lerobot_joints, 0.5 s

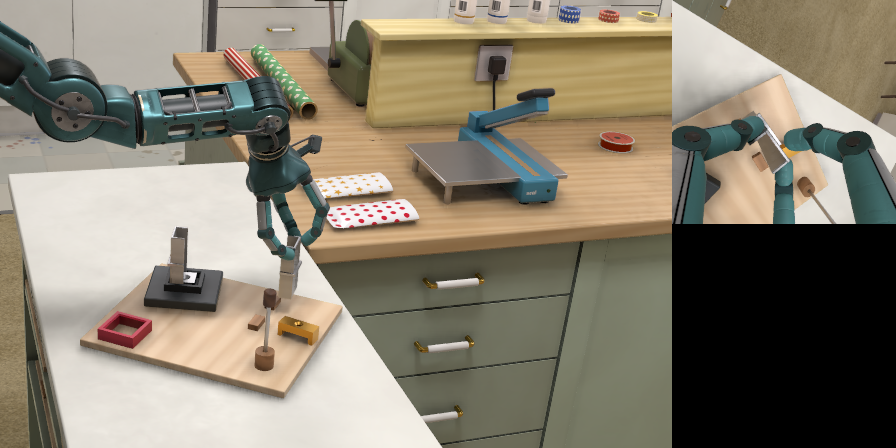R joints -15 47 47 29 -76 81, 668 186 132, 37 -11 -92, 21 -96 20, 29, tips 0 -30 152, 8 5 145, -26 15 152. Torso joints 812. Base. Camera 524 -1317 877, 12 90 -43, 99 -9 9
{"j1.pos": -15.4, "j2.pos": 46.6, "j3.pos": 46.9, "j4.pos": 29.2, "j5.pos": -76.2, "j6.pos": 81.4, "grip.pos": 20, "thumb_x.pos": 0.0, "thumb_y.pos": -29.8, "thumb_z.pos": 152.0, "index_x.pos": 8.1, "index_y.pos": 4.7, "index_z.pos": 145.2, "middle_x.pos": -26.0, "middle_y.pos": 15.0, "middle_z.pos": 152.3, "t1.pos": 812.1, "forward.pos": 0.0, "left.pos": 0.0, "turn_left.pos": 0.0}

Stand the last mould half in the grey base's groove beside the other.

{"j1.pos": -17.3, "j2.pos": 38.4, "j3.pos": 65.3, "j4.pos": 28.8, "j5.pos": -85.7, "j6.pos": 85.3, "grip.pos": 10, "thumb_x.pos": 0.0, "thumb_y.pos": -13.7, "thumb_z.pos": 146.2, "index_x.pos": 7.3, "index_y.pos": 4.0, "index_z.pos": 144.5, "middle_x.pos": -5.9, "middle_y.pos": 3.0, "middle_z.pos": 143.2, "t1.pos": 812.1, "forward.pos": 0.0, "left.pos": 0.0, "turn_left.pos": 0.0}
